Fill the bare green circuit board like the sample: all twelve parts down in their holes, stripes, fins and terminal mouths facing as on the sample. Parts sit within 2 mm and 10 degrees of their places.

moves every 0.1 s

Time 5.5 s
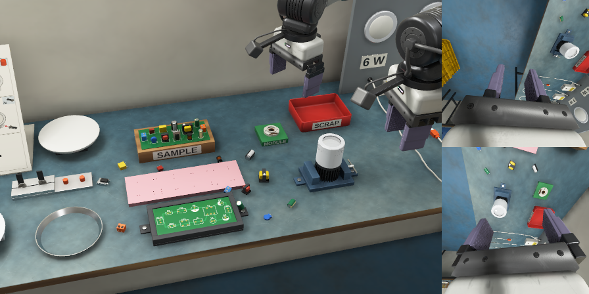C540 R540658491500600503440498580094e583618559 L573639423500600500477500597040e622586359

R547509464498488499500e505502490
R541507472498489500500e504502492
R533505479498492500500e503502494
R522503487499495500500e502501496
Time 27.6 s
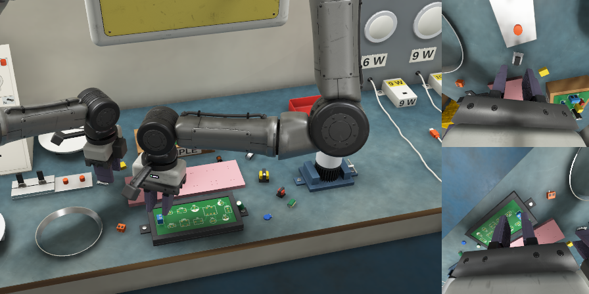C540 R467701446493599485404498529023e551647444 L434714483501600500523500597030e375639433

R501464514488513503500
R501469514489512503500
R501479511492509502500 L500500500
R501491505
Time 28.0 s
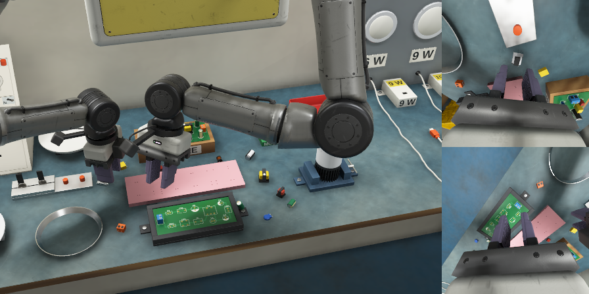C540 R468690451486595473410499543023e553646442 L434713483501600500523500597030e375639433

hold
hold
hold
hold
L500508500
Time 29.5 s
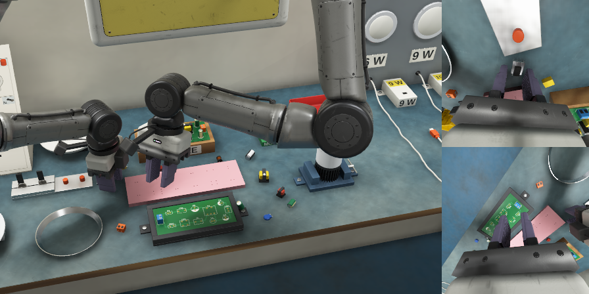C540 R468689451486595473410500544023e553646442 L434721483501600500523500597030e378641434

hold
hold
hold
hold
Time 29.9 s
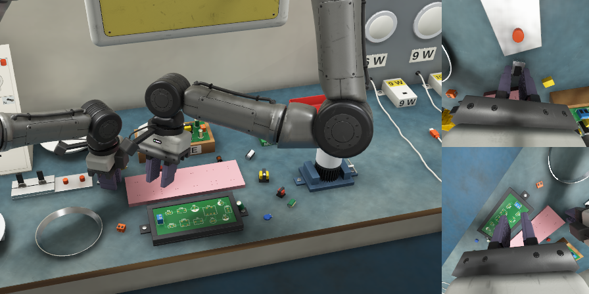C540 R468689451486595473410500544023e553646442 L434721483501600500523500597017e378641434

hold
L500498500
L500489500
R501500500499500500500 L500481500501504500500
R509500505496500502500e509498501 L500486500504522499500
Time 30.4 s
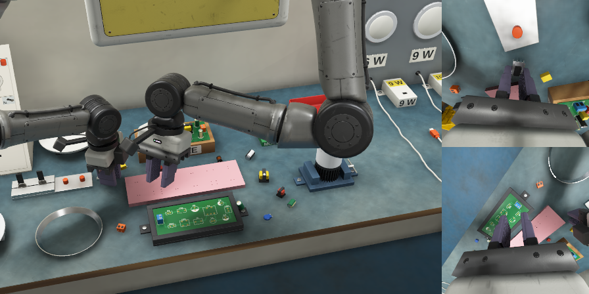C540 R468689451486595472410500544023e553646442 L434717483501600500525499597017e376639434

R519500512492500504500e519498505 L500495501508542498500
R528500522490500505500 L501500503510552499500
R530499527489503504500 L501500503511554501500e480489521
R520499519486519496500 L501500502512553502500
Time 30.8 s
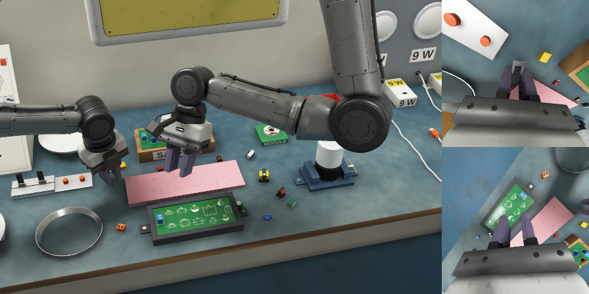C540 R478689459480589460411500545023e563645446 L435715483506599512582488557017e368635441

R507499505482536486500 L501498501513550503500
R498499496479544480500e473488460 L502491497512535502500
R498499497478545478500e466487459 L505484494511519500500
R499499499477544476500 L512479489512513498500
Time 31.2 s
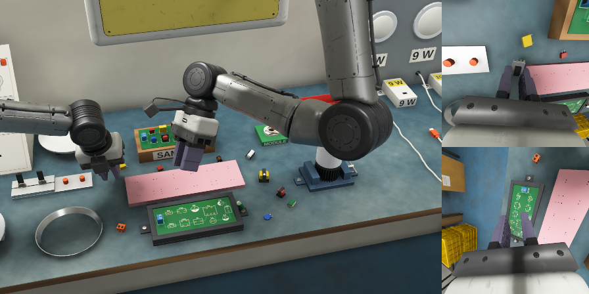C540 R480688461474581448455537581023e554641433 L436712483513596525599486505017e362631444

R500499498476542475500 L518477482514513498500e496494485
R499499497476540474500 L523477477515513499500
R499499502477536474500e467492487 L527479473515513499500
R501499520486522483500e483508511 L531481471515512500500
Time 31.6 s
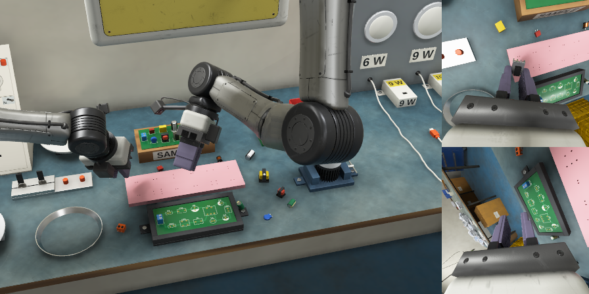C540 R479688460469572438523569568023e538636423 L445702473521589541597485482017e362630436

R500500537495508494500e500522533 L532484472516512500500
R483503532e496522534 L532489477516512501500
R465506513e490516528 L530494481516511502500
R460506497e487509517 L523500488515510502500
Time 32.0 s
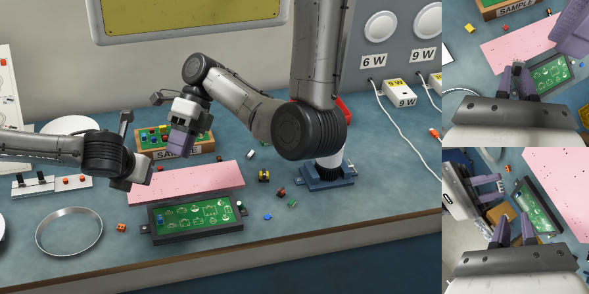C540 R472689471468570437532571563023e535644435 L459697463528577557593494463017e370633427

R471505493 L518505497512508502500
R484503496501500500500 L511505503507505501500
hold
hold
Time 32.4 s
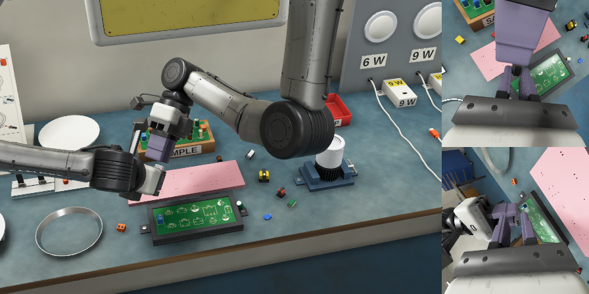C540 R464691469468571437532571563023e531645437 L464698463532571563589500455017e373636427

hold
hold
hold
R498503496
R496507493
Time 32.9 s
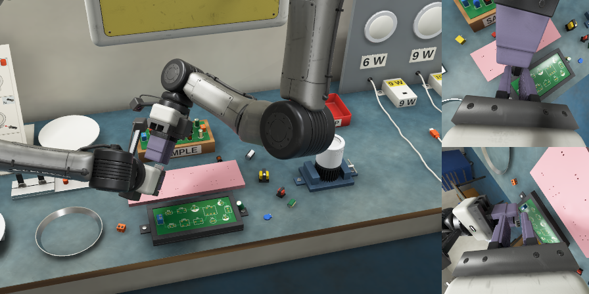C540 R464691468468571437532571563023e532645437 L464698463532571563589500455017e373636427

R496507493499499500500
R498505495
R499503497500500500500
R499503498
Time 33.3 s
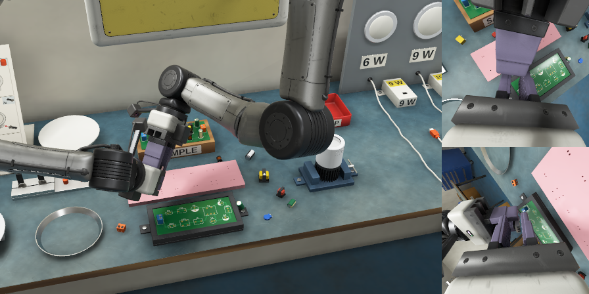C540 R463694466469570436532571563023e531644437 L464698463532571563589500455017e373636427

hold
hold
R500500500500500500477
hold
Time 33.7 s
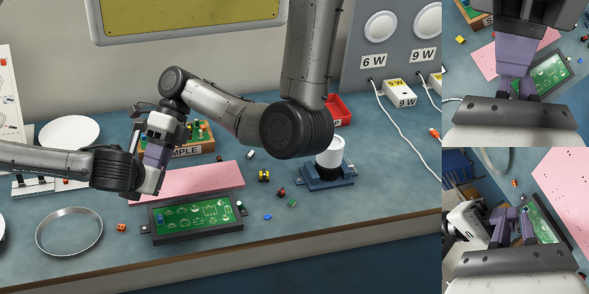C540 R462694466469570436532571563023e531644437 L464698463532571563589500455017e373636427

hold
hold
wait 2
L500500500500500500510
L500500500500500500507
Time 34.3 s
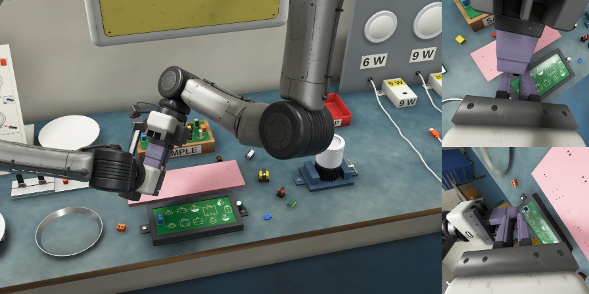C540 R462694466469570436532571563012e531644437 L464698463532571563589500455017e373636427

hold
hold
R501498501 L499499499
R504490508 L496493494
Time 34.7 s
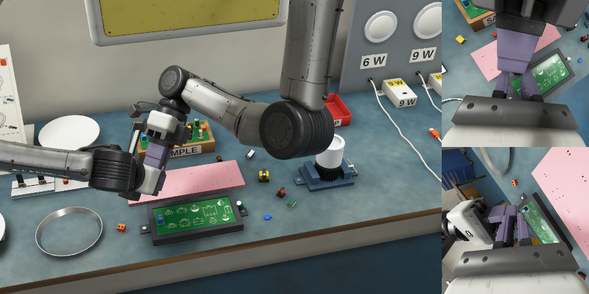C540 R463693467469570436532571563012e531644437 L463698462532571563589500455024e373635427

R507483515501500500500e507505509 L494487488501503502500
R508484514504498500500e516507514 L496490490507516514500
R509488508508495501500e519505510 L498496499513528525493
R512493499512492501500 L497497512512525523500
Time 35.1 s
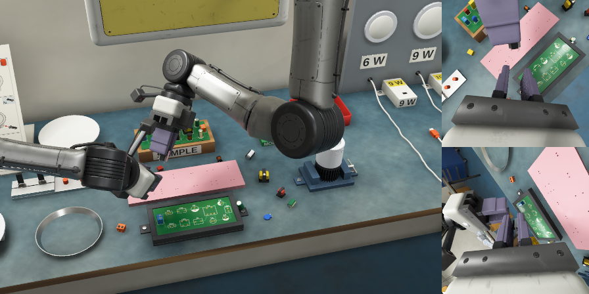C540 R467687472471576441528565570012e537646441 L462694460532571563571526435024e370634427

R515497491515491501500 L493496522508517515500
R516503484516490500500 L493502537506514512500e493503528
R517508480516489500500 L496509548506513512500e497506536
R517511478516489499500 L498510549506512511500e500506536
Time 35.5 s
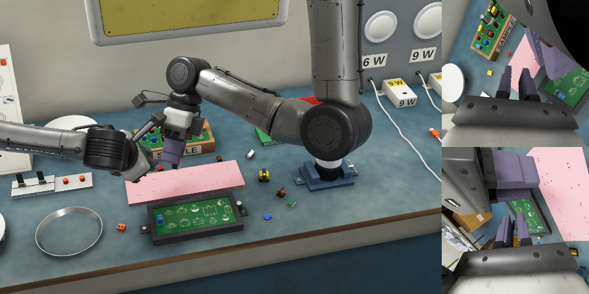C540 R474689465479588457515546587012e549645438 L459696477532571563550544426017e368635439

R517514476516488499500 L498508539505511510500
R515517475515488498500 L497505521503507506500
R513519477515488497500
R512520479515488497500
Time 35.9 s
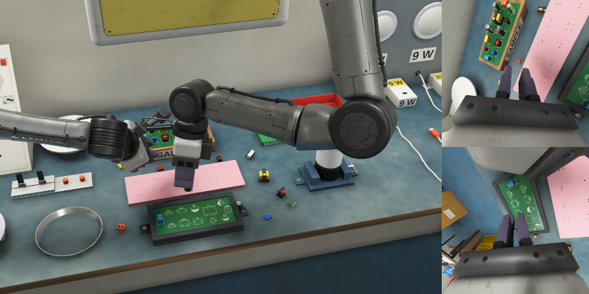C540 R480696454488596475500525597012e560641435 L458698485532571563541550423017e368636447

R511520483515487497500
R509520488514487496500
R507519491513488495500
R504517495511490495500
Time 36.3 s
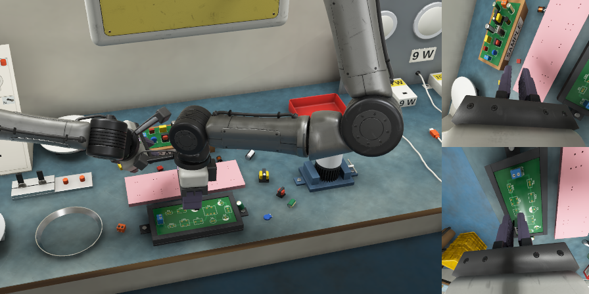C540 R483705449497600494482505598012e563640436 L458698484532571563541550424017e368636447

R502514498508492496500
R500513500505496498500
R500512500
R500509500500500500500
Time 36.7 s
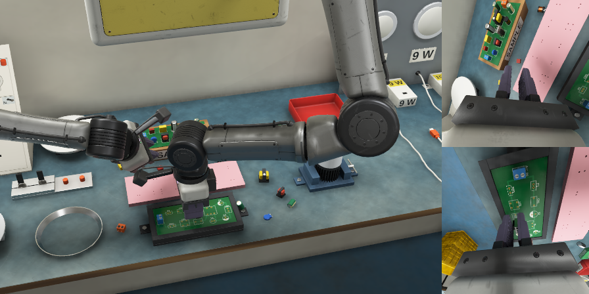C540 R484710449500600500477500597012e562641437 L458698484532571563541550424017e368636447

R500506500
hold
hold
hold
hold
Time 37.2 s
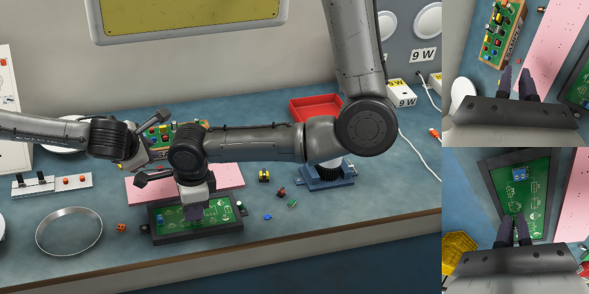C540 R484711449500600500477500597012e561642437 L458698484532571563541550424017e368636447

R501502500
R501503500499500501500
R500504500
R500504501500500500500
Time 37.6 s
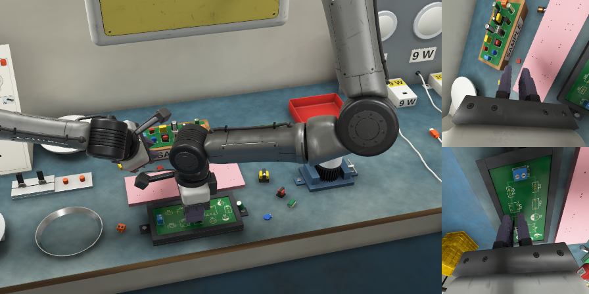C540 R484712449499600499477500597012e562642438 L458698484532571563541550424017e368636447

R500504500
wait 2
R500501500
R500499501
R499498501
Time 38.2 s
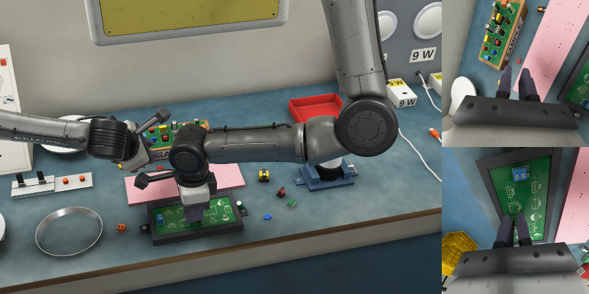C540 R484712449500600500477500597012e562642438 L458698484532571563541550424017e368636447

hold
R499501500
R500503500
R500503500
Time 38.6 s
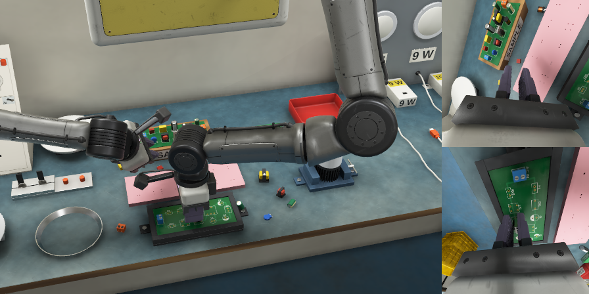C540 R484713449499600500477500597012e561642438 L458698484532571563541550424017e368636447

R500503500
hold
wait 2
R500501500
R500501500500500500510
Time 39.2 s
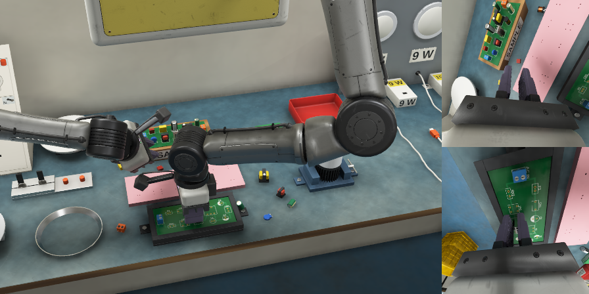C540 R484713449499600500477500597012e561642438 L458698484532571563541550424017e368636447

R500500500500500501505
hold
hold
hold
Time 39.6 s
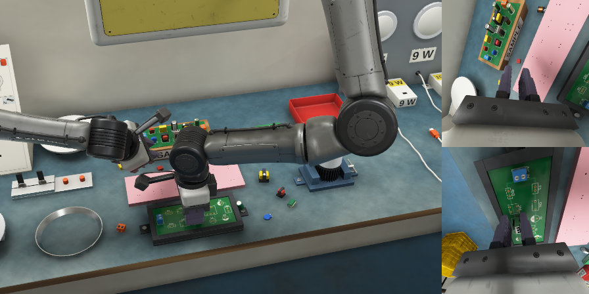C540 R484714449499600500477500597022e561642438 L458698484532571563541550424017e368636447

hold
R500498500
R501488500
R502478500
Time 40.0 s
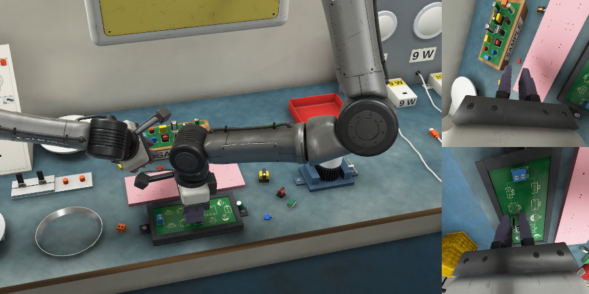C540 R484711449499600500477500597017e562642438 L458698484532571563541550424017e368636447

R510473502500497499500
R521474504500495499510
R537482507500492500500 L501500501
R549491510500490500500
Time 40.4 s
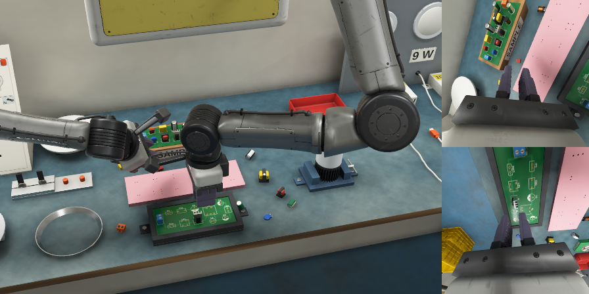C540 R492701451499600499471500596017e572638438 L458698484532571563541550424017e368636447

R555500512501489500500
R554507511501488499500
R553514510500488499500
R549520511500489500500
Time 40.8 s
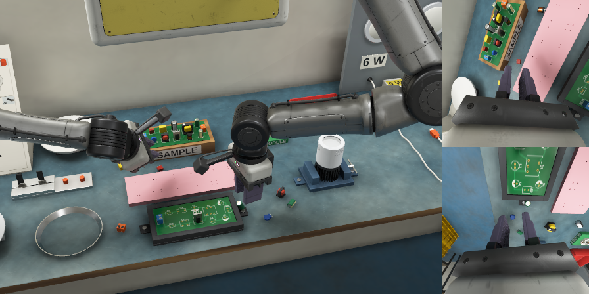C540 R515703456500600500455500589027e593631449 L458698484532571563541550424017e368636447

R538526509500491500500
R525527505500494500500
R511518502500497500500
hold
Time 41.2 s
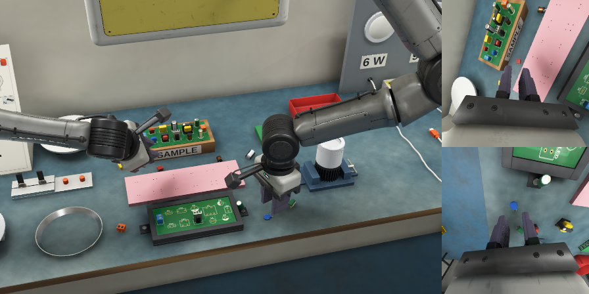C540 R527713458500600500446500584027e600628456 L458698485532571563541550424017e368636447

hold
hold
hold
R500509500
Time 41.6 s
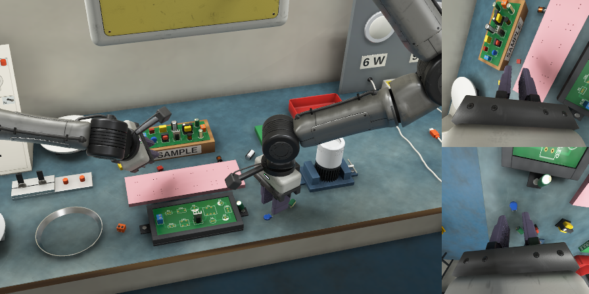C540 R527714458500600500446500584027e599628456 L459698485532571563541550424017e368636447

R500517500
R499516500
R499511500
R500507499
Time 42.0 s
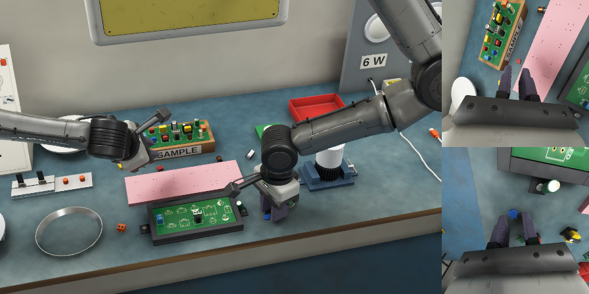C540 R527720458500600500446500584027e597630456 L459698485532571563541550424017e368636447

R501505500
R500502500
R500501500
R500500500500500499473
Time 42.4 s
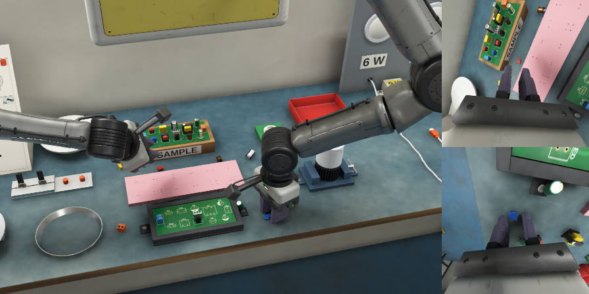C540 R527721458500600500446500584027e596631456 L459698485532571563541550424017e368636447

hold
R500500500500500500500
hold
hold
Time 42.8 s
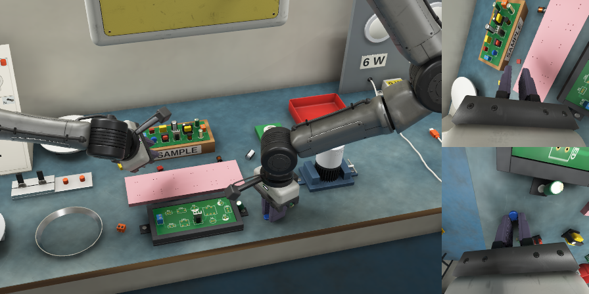C540 R527721458500600500446500584014e596631456 L459698485532571563541550424017e368636447

R500500500
R500498500 L501500499500501501500
R500489500 L505498495502504504500
R500480500499499501500 L509496490504507507500
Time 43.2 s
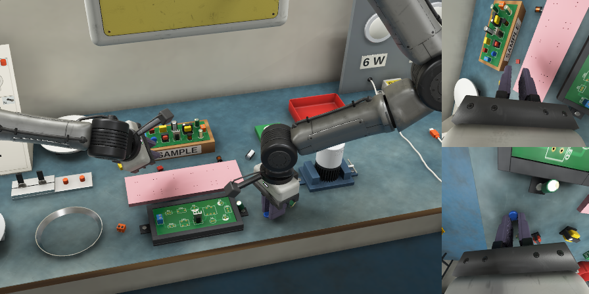C540 R527719458500600500446500584014e597630456 L459697484532571563538552423017e368636447

R497478501496496502500 L514493485505511509500
R492480502492494504500 L517491481505513511500
R483481507488491507500 L519489477506514512500e513509499
R476480510486489509500 L521488474507514513500e515510498
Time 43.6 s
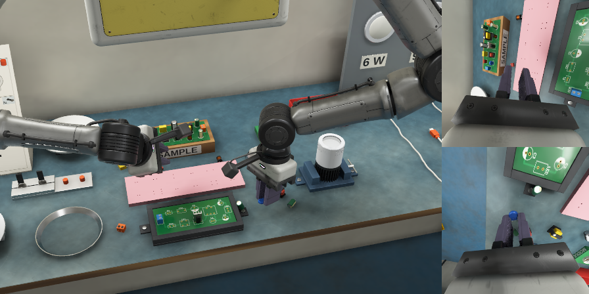C540 R522709460493599486437506577014e600629462 L467693474532571563511563423017e373639446

R469480513486489509500 L522488474507514513500
R464481515487490510500 L522488475506513512500
R459482516487490511500 L522491478506513512500
R458483517487490511500 L521495483506514512500
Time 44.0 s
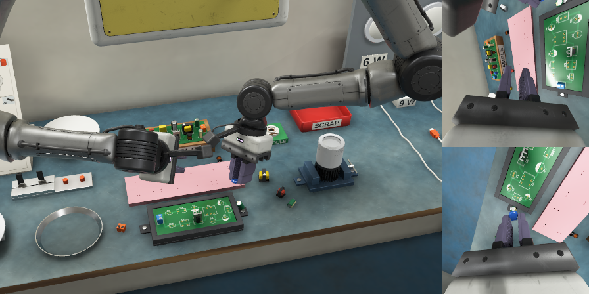C540 R506701466482592466425510565014e595636473 L477689464532571563484570430017e381644444

R457486517487490511500 L517502492505512511500
R457489515488490512500 L512506500504509508500
R460493511488491513500 L507505502502505505500
R465496507488491513500 L502502501501502502500
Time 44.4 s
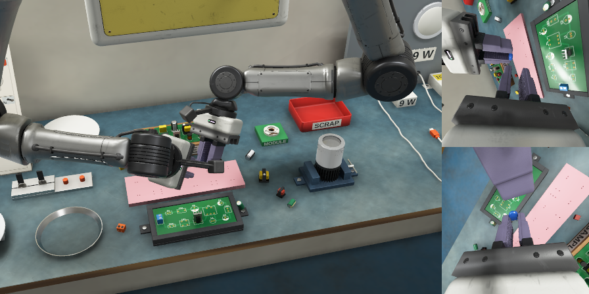C540 R491697472474582449416507553014e582644485 L481690464531571563469571437017e387647445

R473501501490493512500e479510509
R480505496492495510500
R490504495495497506500
hold
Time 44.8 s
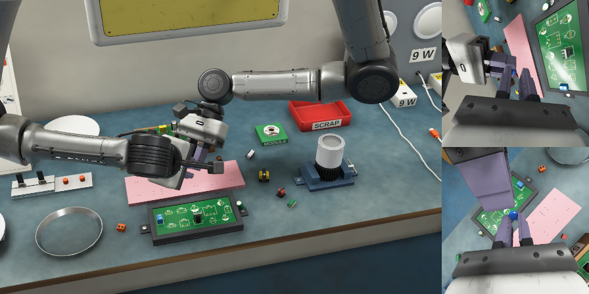C540 R482698471468571437411500545014e575647487 L481690463531571563468571437017e387647445

hold
hold
L502504504499500500500e502501507
R500501500 L503508508499501500500
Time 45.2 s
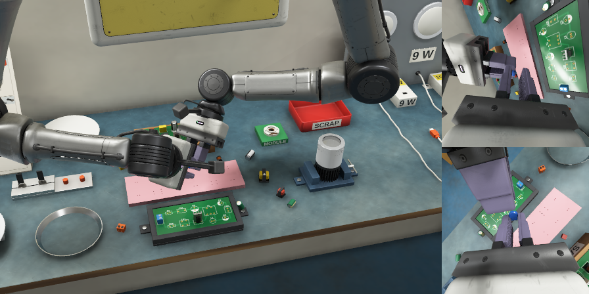C540 R482698471468571437411500545014e575647487 L482691465532571563468570436017e387647446

L504508508
L502506504
L502503502
L501502503
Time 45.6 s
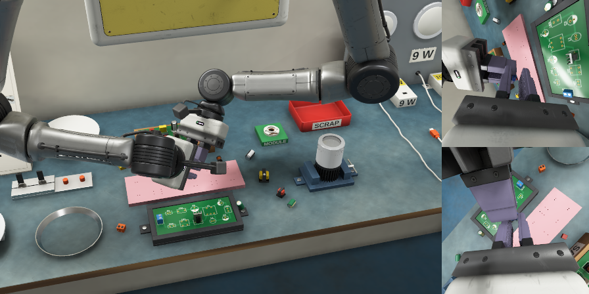C540 R482698471468571437411500545014e575647487 L483694466532571563468570436017e388647448

hold
hold
L500500499500500500483
hold
hold
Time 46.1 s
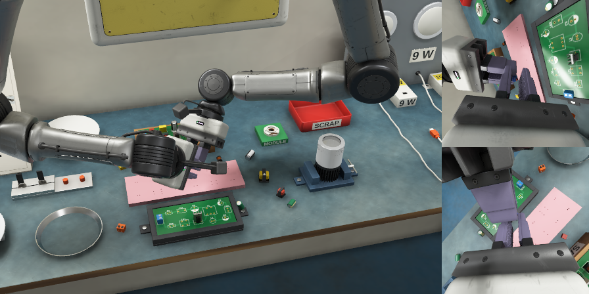C540 R482698471468571437411500545014e575647487 L483694467532571563468570437016e388647448

hold
hold
hold
R500500500500500501510
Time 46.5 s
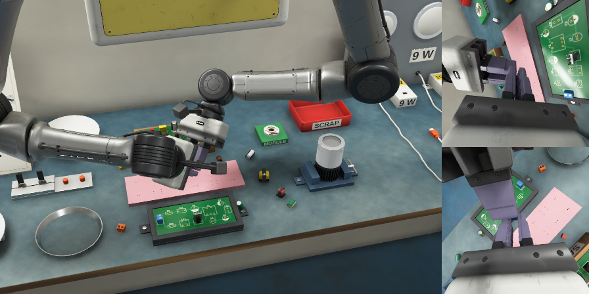C540 R482698471468571437411500545014e575647487 L483694467532571563468570437005e388648448

R500500500500500501508
R500500500500500500500
hold
R500498501 L500499500
